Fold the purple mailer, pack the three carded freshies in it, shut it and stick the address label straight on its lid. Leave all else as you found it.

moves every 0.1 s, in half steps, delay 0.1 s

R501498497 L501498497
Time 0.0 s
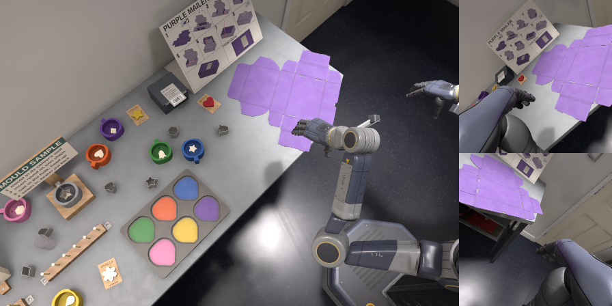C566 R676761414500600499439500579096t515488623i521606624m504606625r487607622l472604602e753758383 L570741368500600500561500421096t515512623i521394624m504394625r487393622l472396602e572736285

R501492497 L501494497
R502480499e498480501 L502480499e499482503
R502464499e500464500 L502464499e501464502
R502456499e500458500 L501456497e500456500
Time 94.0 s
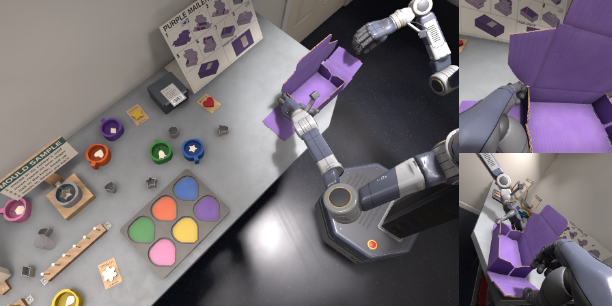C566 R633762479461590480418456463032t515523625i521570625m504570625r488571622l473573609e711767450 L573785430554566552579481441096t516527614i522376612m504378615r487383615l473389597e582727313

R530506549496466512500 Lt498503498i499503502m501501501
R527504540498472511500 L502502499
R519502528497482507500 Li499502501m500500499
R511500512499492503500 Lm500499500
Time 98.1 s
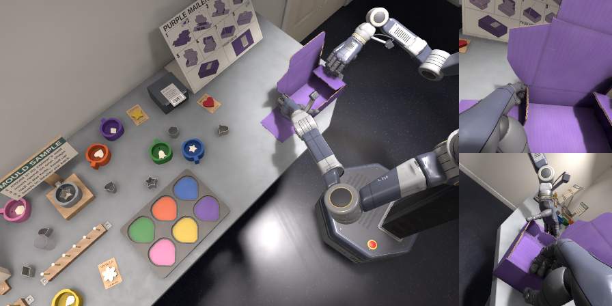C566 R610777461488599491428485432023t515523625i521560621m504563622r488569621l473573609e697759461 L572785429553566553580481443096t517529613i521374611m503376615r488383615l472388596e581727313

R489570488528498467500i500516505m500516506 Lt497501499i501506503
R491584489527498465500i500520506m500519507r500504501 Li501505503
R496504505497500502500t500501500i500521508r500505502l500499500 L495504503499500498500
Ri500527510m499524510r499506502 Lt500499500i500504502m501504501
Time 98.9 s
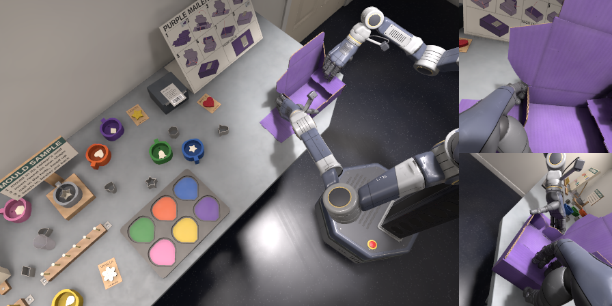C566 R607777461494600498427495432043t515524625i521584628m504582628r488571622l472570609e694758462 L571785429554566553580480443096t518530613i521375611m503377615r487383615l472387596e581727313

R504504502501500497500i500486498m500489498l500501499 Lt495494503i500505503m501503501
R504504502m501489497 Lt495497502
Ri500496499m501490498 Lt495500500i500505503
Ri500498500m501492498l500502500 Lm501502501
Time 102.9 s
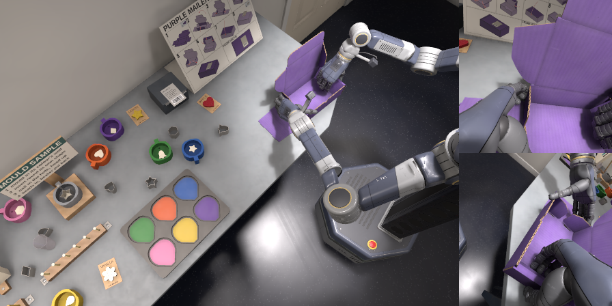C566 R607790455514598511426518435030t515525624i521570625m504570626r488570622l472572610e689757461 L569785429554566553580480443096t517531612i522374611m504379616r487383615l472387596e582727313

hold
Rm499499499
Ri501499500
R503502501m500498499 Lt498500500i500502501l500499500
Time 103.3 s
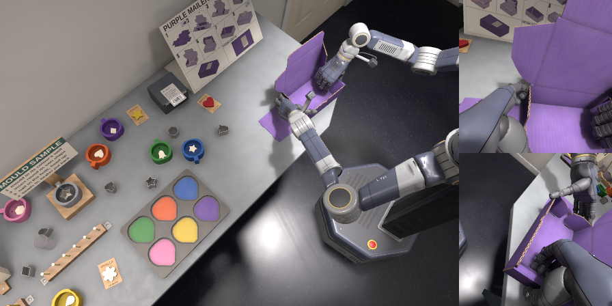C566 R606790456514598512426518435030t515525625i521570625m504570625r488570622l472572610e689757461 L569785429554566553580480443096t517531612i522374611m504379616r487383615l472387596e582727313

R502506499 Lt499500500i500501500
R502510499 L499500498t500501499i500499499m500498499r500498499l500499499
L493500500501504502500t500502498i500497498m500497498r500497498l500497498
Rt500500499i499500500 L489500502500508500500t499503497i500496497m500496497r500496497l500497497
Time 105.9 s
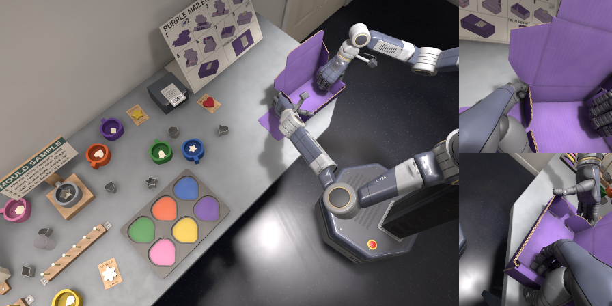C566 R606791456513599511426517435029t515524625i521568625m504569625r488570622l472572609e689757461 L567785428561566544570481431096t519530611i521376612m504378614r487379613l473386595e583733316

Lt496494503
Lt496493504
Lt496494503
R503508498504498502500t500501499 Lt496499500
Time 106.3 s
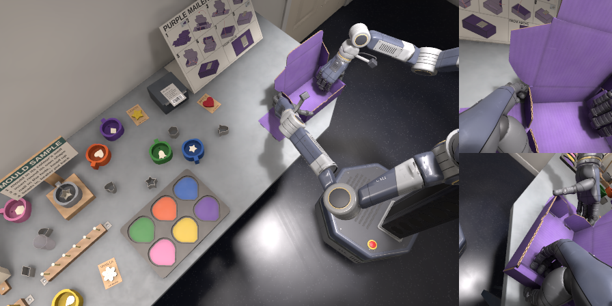C566 R606791456513599511426517435029t514525625i521569625m504570625r488570622l472572610e689757461 L568784428561566544570480431096t519527614i521375611m504378614r487380613l473386595e583732316

R505508497509496506500i500506501
R507508496515496512500 Lt496499500i500506503
R508510497520494516500t501501500i500507502
R508510497519494514500
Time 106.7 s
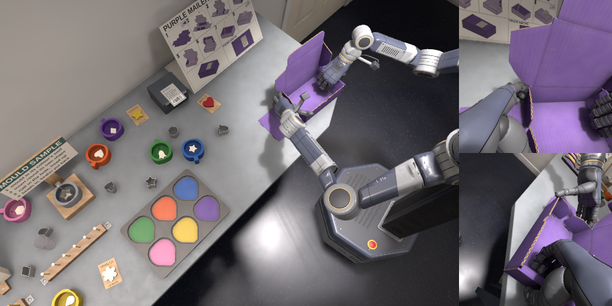C566 R607791455505598519426516435030t514525624i521569625m504570625r488570622l472572610e694761458 L568785428561566544570480431096t519527614i521377612m504378614r487380613l473386595e583733316

R506510498516496509500 Lt496502499i500503502m500499500
Lt496504497i500502501
Lt496505497i500501501m500498500
R501512502502500499500 Lt498501499
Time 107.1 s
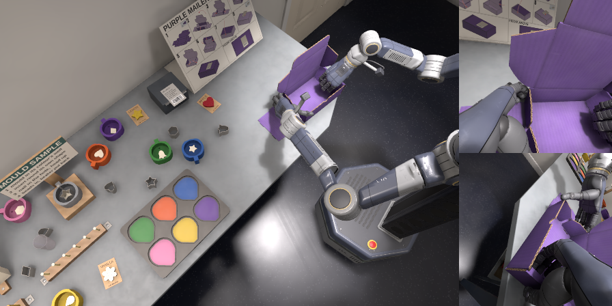C566 R607790455498596527426517434029t515525624i521569626m504570625r488570622l472572610e696762456 L568785428561566544570481431096t518531612i521378613m504377614r487380613l473386595e584733316

Lt499496502m499500500
Li499501501
Ri500503501m500497500r500496500l500496500 Lt499494504i499503502m500502501r500502501l499498499
R502512503502500496500t500499500i500501500m500495500r500494500l500495500
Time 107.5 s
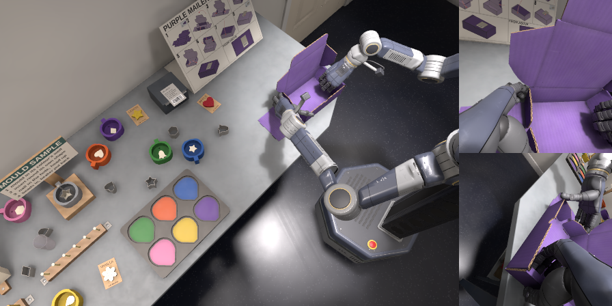C566 R607790455497596527426516434029t515525624i521569626m504569625r488570622l472571610e697762456 L568785428561566544570481431096t518531611i521377613m504377614r487380613l472386595e584733316

R504510502503500493500i500499500m500495500l500495500 Lt498495503
R505508504504502492500m500495500r500494500l500494500 L503504501t498496502
R505506504504502492500t500507499i500496499m500499499r500497500l500496500 L502502499t497498501
R507504503503500491500t502525493i500488497m500495498
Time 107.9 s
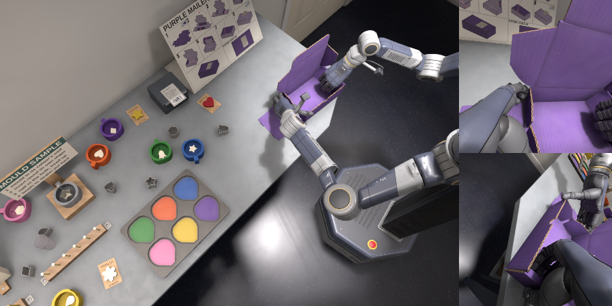C566 R607790455501596529427520435027t515524624i521568625m504565626r488562622l472564610e695762457 L568785428561566544570481431096t519527614i521377613m504378615r487382614l472385594e584733316

R507500503503500491500t504539484i500481494m500491496
R504496499503502493500t505539481i499480492m500490495 L501502497t497500500
R502494496503502493500t504533483i499479492m501489496r500499500
R502494496501500494500t503527487i499480492m501490497r500496500l500496500 Lt498502499m500499500
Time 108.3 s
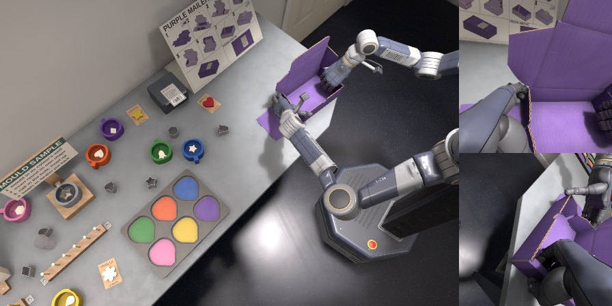C566 R608790456507595530427526437004t516540620i520560623m504560623r488562622l472564610e693760459 L567785428561566544570481431096t518528614i521376613m504378615r487382614l472385594e584733315

R502496496501500494500i500479492 L504502499t498502498i500503501
Rt502523489i499482493m500491497r500496500l500496500 Li500502501
Rt501520491i497485494m500493497 L504502499t498499500
Rt500525488i495483493m500492497 Lt499494504m500501500
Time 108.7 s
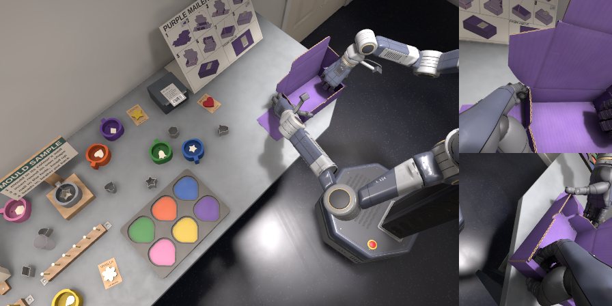C566 R608790456509595531428528437004t517539622i522559624m504558624r488558622l472559610e692759459 L567785428561566544570481431096t518532611i521377613m504377615r487382614l472385594e584733315

hold
R503502501t501519492i500486495m500494497 Li499502501
R503504501
R503506501 Li499503501
R503506501t501522491i498484494m501491497r500497499l500497500 Lt498498501
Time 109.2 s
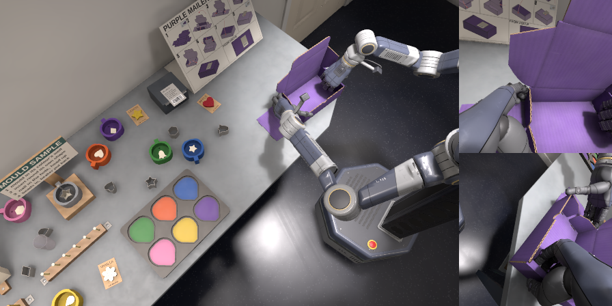C566 R609790456509595531428528437005t516538622i522559624m504558624r488557622l472559610e692760459 L567785428561566544570481431096t519529614i521377613m504378615r487382614l472385594e584733315

hold
Rt502526488i499482493m501490496 Li500503502
R501504502t503530485i500480492m501489495r501495498 Lt497500500
Rt503534481i499479490m501488494r501494498 Lt497502499i500502502m500499500
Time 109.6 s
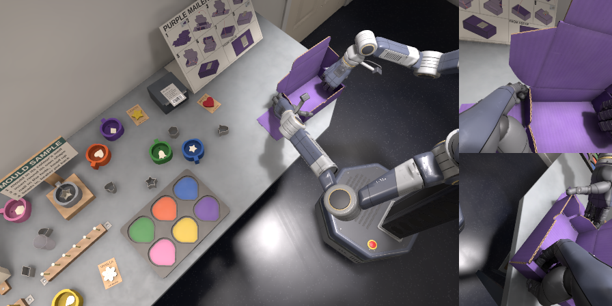C566 R608790456509595531428528437004t516538623i522558624m504557624r487556622l472556610e692760459 L567785428561566544570481431096t519528614i521377613m504378615r487382614l472385594e584733315

Rt501528486i496482492m500491496r500496499 Lt497502498i499502501
Rt499512496i495492497m500497499r499500500
Rt499500500i499501500m500501500r500502500l500501500 Lt498499500i499501500
Rt500498500i500502500m500503500r500504500l500502500 Lt498494504i499502501m500501500
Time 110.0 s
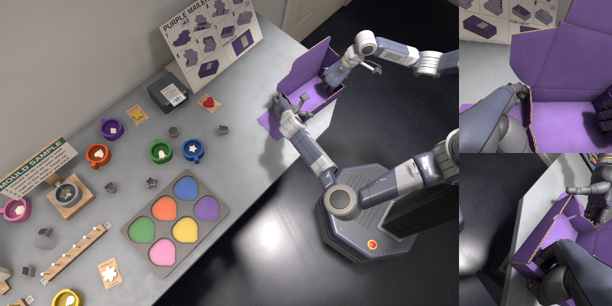C566 R608791456509595531428527437005t516537623i523558625m504556624r487555621l472556610e692760459 L567785428561566544570482431096t518532611i521377613m504377615r487382614l472385594e584733315

Rt500498500i500504500m500504500r500505500l500504500
Rt500497499i500504500m500505500r500505500l500505500
Rt499489501i500512501m500510501r500510500l500511500 Li500503501
Ri500514501m500509501r500511500l501510500 Li500505503m500502501r500501501l500501501
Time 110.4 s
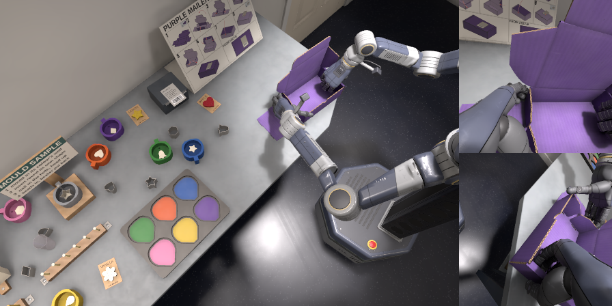C566 R608791456510595531428528437012t516534623i523560624m504562624r487560621l472561610e692760459 L567785428561566544570481431096t519529613i521377613m504378615r487382614l472385594e584733315

Ri499515502l501509500 Lt497496502r500502502l500502502
R502502499i498515502l500506500
Ri498514502m500501500
Rt500499500i498514502 Lt498498501
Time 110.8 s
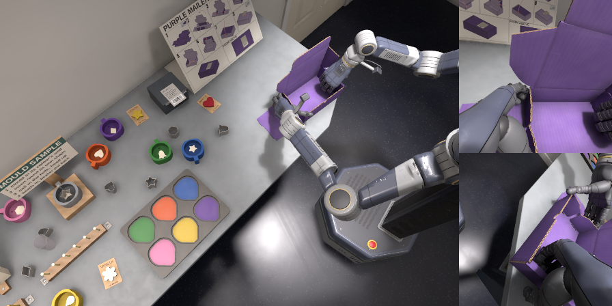C566 R609790456510595531428528437029t515524624i521567624m504569625r487570621l473572610e692760459 L567785428561566544570482431096t519528614i521377613m504380615r488383616l472387596e584733315

Ri499514502m500501500 Lt498500500i500504502m500499500
R503494498494500502500i500514502
R508482494488502503500 Lt497501499i500504502
R513462491477506506500 Lt497501499i499503502
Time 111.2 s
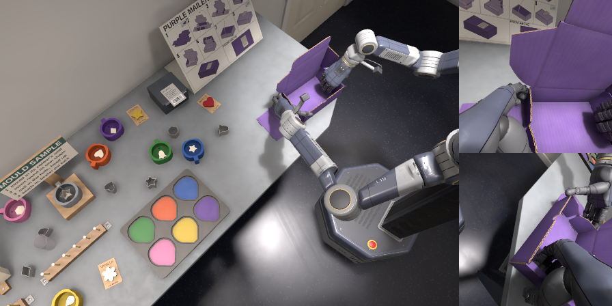C566 R609789455509596527428525436036t515524624i520579626m504571625r487570621l473573610e693760459 L567785428561566544570481431096t519528614i521377613m504379616r488383616l472387596e584733315

R518444488469508508500i501494500e512498507
R523440494467506512500i501489500
R527446504468504514500m500498500 Lt498497502i499502501
R527464511477502513500i500494499 Lt499493504i499504502m500501500
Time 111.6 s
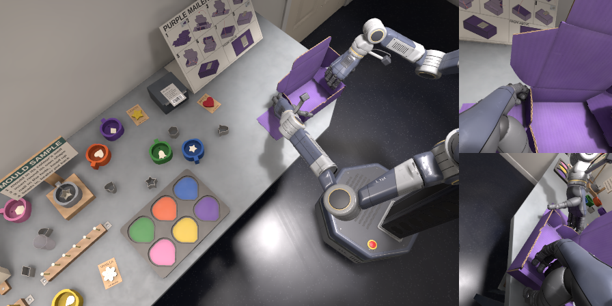C566 R612778453502600505423505436034t515524624i521574626m504571625r487570621l473573610e697761459 L567785428561566544570481431096t518531612i521377613m504379616r488383616l472387596e584733315

R524482515486502512500 Lt499492504
R515492512493500507500 Lt498495503m500501501
Rm500501500 Lt498498501
Lt497501499
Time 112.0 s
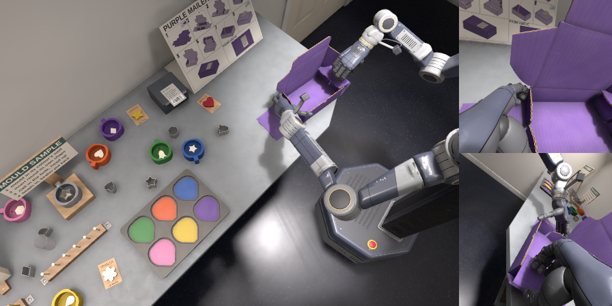C566 R616774455494600496423493436031t515523624i521570625m504570625r487570621l473573610e700762457 L567785428561566544570482431096t519526615i521377613m504380616r488383616l472387596e584733315

Lm500499500
Lt497502499i500504502
R502502503496502505500
R504502507494502513500 Li500503502
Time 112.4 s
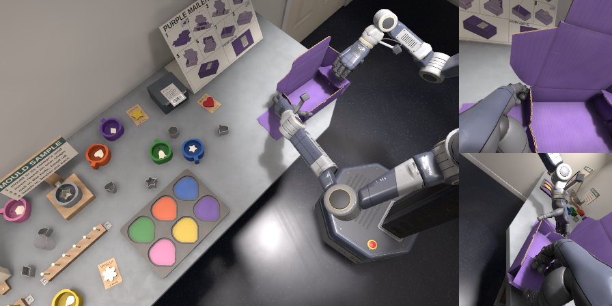C566 R616774455494600496423493436032t515523624i521570625m504571625r487570621l473573610e700763457 L567785428561566544570482431096t518528614i521377613m504379616r488383616l472387596e584733315

R508504512491502523500
R507506514488502529500 Lt497500500
R507510517485502532500
R507510517485502532500 Li499503501
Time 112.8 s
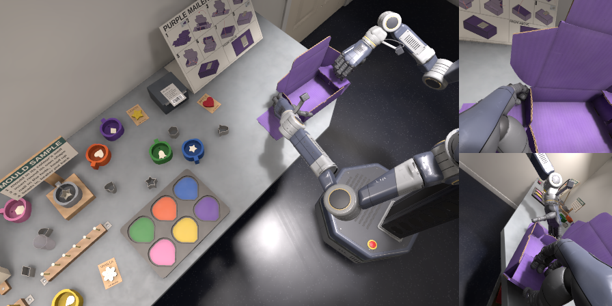C566 R616775458476596488425474439032t515524624i521570625m504571625r487570621l473573610e706767449 L567785428561566544570482431096t518529613i521377613m504379616r488383616l472387596e584733315

R501514516485504532500
R497518514487504530500
R491514504493502519500l500500499
R483506492499502506500
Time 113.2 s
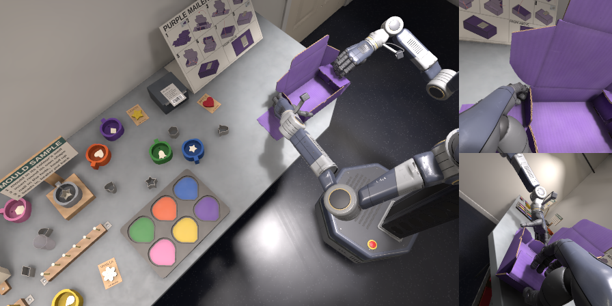C566 R615778461455587479432451445032t515523624i521570625m504571625r487570621l473573610e708770441 L567785428561566544570481431096t518529613i521376612m504379616r488383616l472387596e584733315

R477502484503502498500l499500499
R475500481507500493500l499500500
R476498478508500490500
R476498478508500490500 Lt497500500
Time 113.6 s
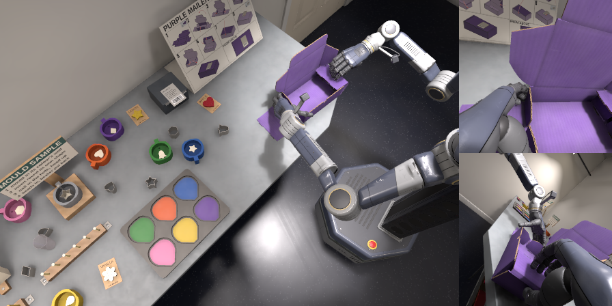C566 R610779458457588482431455444033t515523624i521570625m504571625r487570621l472573609e706769443 L567785428561566544571481432096t518529613i520376612m504379616r488383616l472387596e584733315

R481500482512500485500
R488506486517500479500
R492510491522500476500
R493516493523500473500t500502500
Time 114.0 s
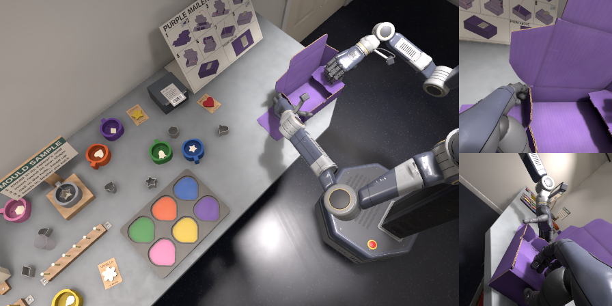C566 R607780455469595492426471440033t515522624i521570625m504571625r487570621l472573609e703767448 L567785428561566544570481432096t518530613i520376612m504379616r488383616l472387596e584733315

R497520495523500473500
R498524497523500473500i500500501e477480534
R498528497523500473500t500502500
R499530498521500474500t500502500
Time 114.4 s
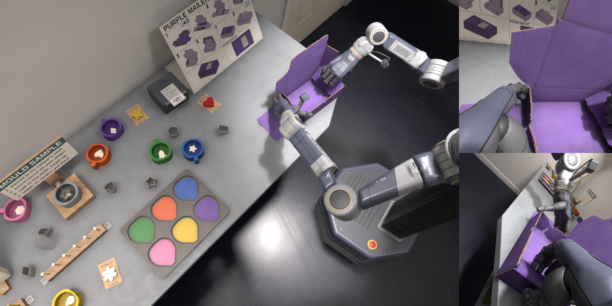C566 R606785455490599510423498437033t515523624i521571626m504571625r487570621l472573609e697763455 L567785428561566544570481431096t518530613i520376612m504379616r488383616l472387596e584733315

R502526499517500479500
R502518499513500484500t500500501
Rt500499500i501498499
R503502501503500498500
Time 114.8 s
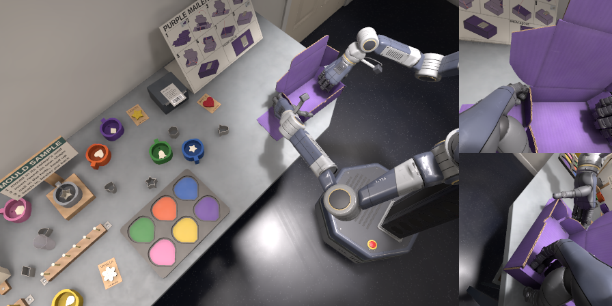C566 R606790455505598521424517438032t515524625i521571626m504571625r487570621l472573609e693761457 L567785428561566544570481431096t518530613i521376612m504379616r488383616l472387596e584733315

hold
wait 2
Ri499499500
R503498501
R504498502
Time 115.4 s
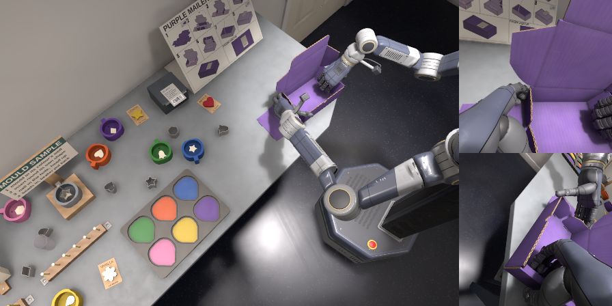C566 R607790455505597522424518438032t515523624i521571625m504571625r487570621l472573609e693761457 L567785428561566544570481431096t518530613i521376613m504379616r488383616l472387596e584733315

Ri500498500
hold
hold
R503498501501500497500t500505500i500499500m500495500r500495500l500494500
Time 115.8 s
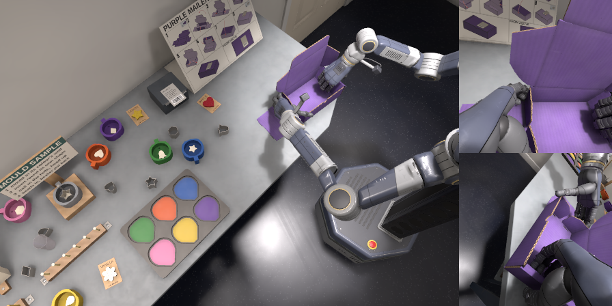C566 R607790455505597522424518438032t515523624i521571626m504571625r487570621l472573609e694761457 L567785428561566544570481431096t518530613i521376613m504379616r488383616l472387596e584733315

R503498501504500495500
R504498502507498493500t500505500m500495500l500494500
R504498502508498490500t500504500m500501500r500495500l500495500
R504496502506500491500t500504500l500495500
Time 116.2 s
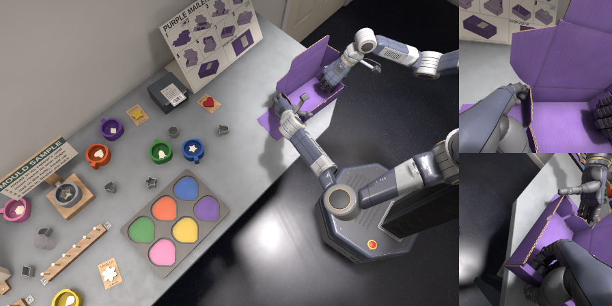C566 R607790456510596526426525438025t515529624i521570626m504568626r487565621l472566609e691759459 L567785428561566544570481431096t518530613i521376613m504379616r488383616l472387596e584733315

R503498501504500495500t500504500m500501499r500495500l500495500
Rt500504500r501500500l500495500
R503498501t500504500l500495500
Rt500507498i500495499m500498500l500504500
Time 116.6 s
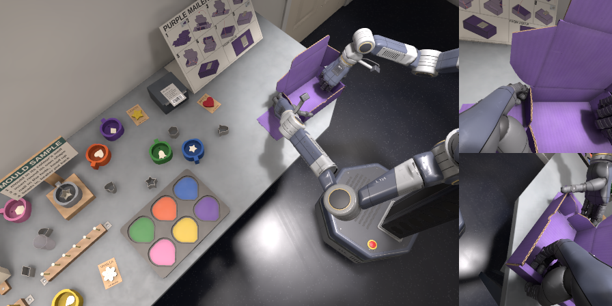C566 R608789456513595528426528439022t515533625i521570626m504569625r488564622l472559609e690759460 L567785428561566544570481431096t518530613i521376613m504379616r488383616l472387596e584733315

Rt502522491i499486496m500493498r500496499
R502502499t504536481i499478493m500489496r500494498
R501504497t505537478i499479492m500490496r500494498
R501504497t504532481i500482493m500493497r500496499l500499500
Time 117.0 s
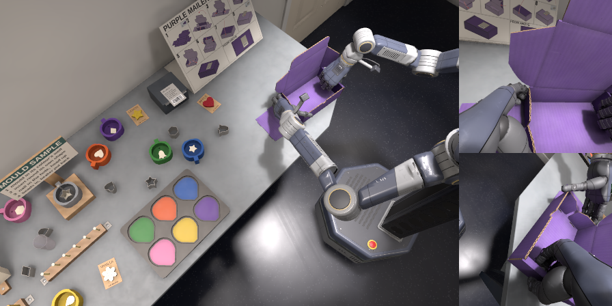C566 R608790456513595528426528439005t516542621i520562624m504562623r488560621l472565609e690759459 L566785428560566544571481432096t517530613i520376612m504379616r488383616l472387596e584733315

R501506497t504531482m500494498
hold
Rr500496499
R501506497
hold
Ri499483494r501498499
L501496504496500493500e491488511
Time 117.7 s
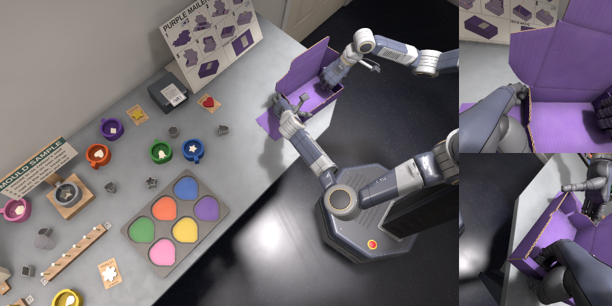C566 R608790456512595528426527439004t516542622i522561624m504561623r488560621l472564609e691759459 L566785427560566544571481432096t517530613i520376612m504379616r488383616l472387596e584733315

L493490504492500488500e483478521
Rt503531482m501494498r500496499 L475480495496506493500
L461472481500512500500i501501501
L460472469505518511500i501499500m500498499r500493495l500495495
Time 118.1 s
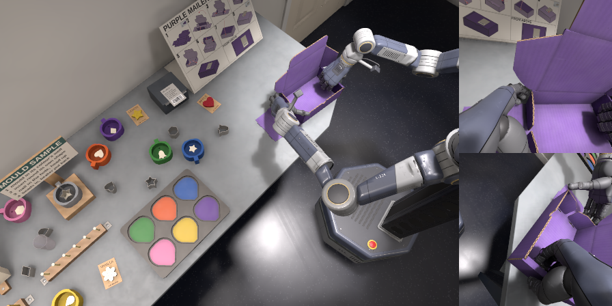C566 R608790456512595528426527439004t516542622i522561624m505561623r488560621l472564609e691759459 L561781426565565540567476429096t516529613i520379614m504379616r488384616l472387596e581730318

L468474466509522521500i501498499
Rr500498499 L478478467512522526500i500499499
L487480470512520528500l499496496
L493482471513518530500e509504474
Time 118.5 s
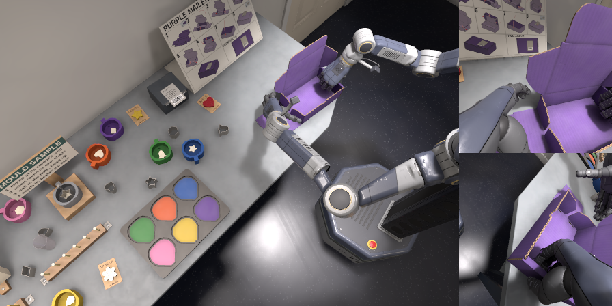C566 R608790456512595528426527439004t516542622i522561624m505561623r488560621l472564609e691759459 L556777419559573535557493418096t516529613i521378613m504377615r487377611l472384593e583731314

Rm500493497r501496498 L494482473513518530500
L494482473512518528500
L494482473512520528500
L497482473510518529500
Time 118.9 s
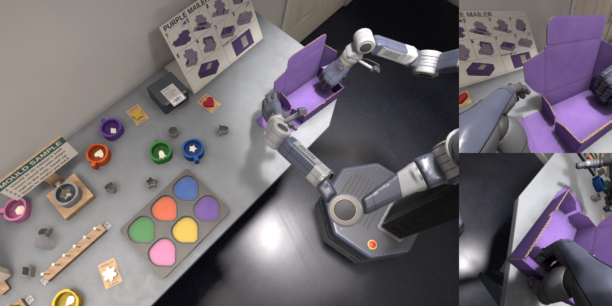C566 R608790456512595528426527439004t516542622i522561624m505561623r488560620l472564609e691759459 L553773412546582535544513411096t516529613i521378613m504377615r487377611l472383592e586732309

Rt502530483 L501482476510518529500
R502506499 L506482479509516532500e512504475
R502506499502498499500 L514484486506512534500
R501506502502496499500 L529486497501504533500
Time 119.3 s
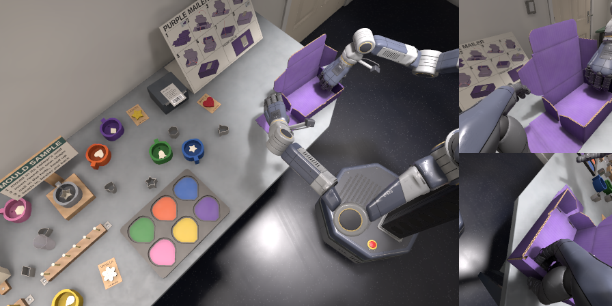C566 R607790456512595528426527438004t516542622i522561624m505561623r488559620l472564609e690759459 L554770408529589536528528408096t516529613i521378613m504377615r487377611l472383592e589734303

R499506503501494497500 L544488512496498534500
R499506506501492497500 L555488521493492533500
R498504508500490500500 L562490528491488533500
R497504509500488500500 L563492530491490530500e476448497
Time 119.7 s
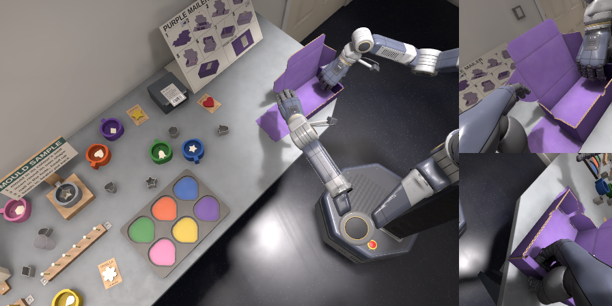C566 R607790457510595529430527434004t517542622i522562624m505561623r488559620l472564609e689758461 L564768412503595531526530408096t516529613i521378613m504377615r487377611l472383592e589728297

R497504509502488499500t502531483i498481493m500491496l500498500 L559492528493492526500e484482513
R497504507502490499500 L558494526493490526500e502536525
R497504507500488500500 L561494527493486529500e513570544
R497504509500486500500 L562490531492484534500
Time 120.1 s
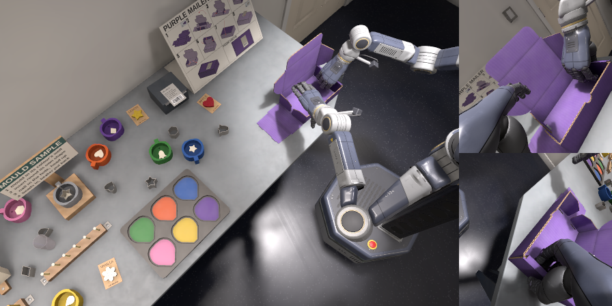C566 R605790459508595529436527429004t516542622i520562624m504561623r488558620l472562609e688756462 L576767418482595526526530408096t515529613i521378613m504377615r488377611l472383592e589732302

R497504509501488497500 L563490533492486534500
R497502507501490497500 L556492530492488532500
R499502506502492499500 L542494520494490523500
R499502503500494500500 L527496511496492515500
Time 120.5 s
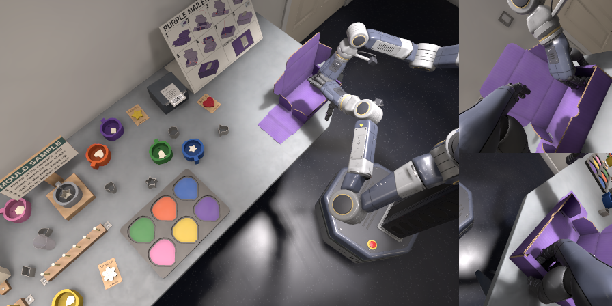C566 R604790461506595530441528424004t517542622i520562624m504561623r488558620l472562609e686754463 L587765424459590518529531409096t515529613i521378613m504377615r488377611l472383592e590744318

L512498504
L503498501499500503500
R502504499502500499500t501530484i500480492m500491496
hold
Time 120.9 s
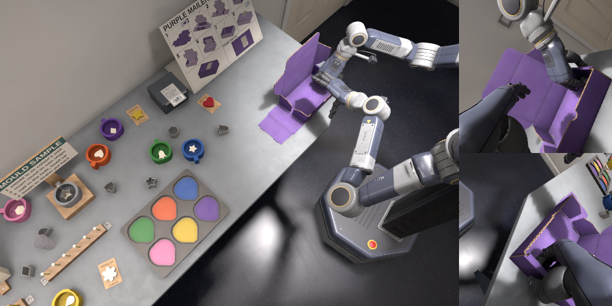C566 R604790461506595530442527423004t517542622i521562624m504561623r488558620l472562609e686754464 L588764424456588516529531409096t515529613i521378613m504377615r488377611l472383592e590745321

hold
L502502499
L502502499
L502502499
hold
